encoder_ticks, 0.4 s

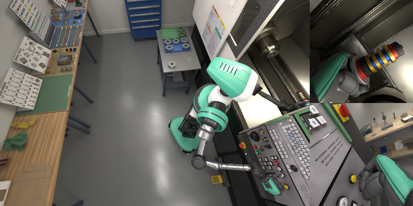R joints 14 55 -8 117 19 -55 118, 579 -322 388, 77 47 -42, 52 -86 -1, 0, tips 21 44 80, 18 47 124, 6 44 75, -10 40 66, -23 38 60. L joints 55 27 -46 36 130 42 110, 722 511 313, 59 55 59, -49 -34 80, 52, tips 16 -19 123, 21 -89 125, 4 -82 125, -12 -88 121, -27 -91 108. Torso joints 431. Base. Camera -148 -629 1361, -25 35 -90, 84 54 -2
2211,2674,1958,3384,2259,1419,3392,0,21,44,80,18,47,124,6,44,75,-10,40,66,-23,38,60,2676,2352,1525,2453,3523,2525,3303,52,16,-19,123,21,-89,125,4,-82,125,-12,-88,121,-27,-91,108,431,0,0,2048

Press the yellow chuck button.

2211,2674,1958,3384,2259,1420,3392,0,21,44,81,17,48,125,6,43,75,-10,40,66,-22,38,60,2683,2342,1538,2462,3540,2529,3273,37,17,-46,117,21,-72,125,4,-81,124,-12,-82,122,-28,-87,109,431,0,0,2048
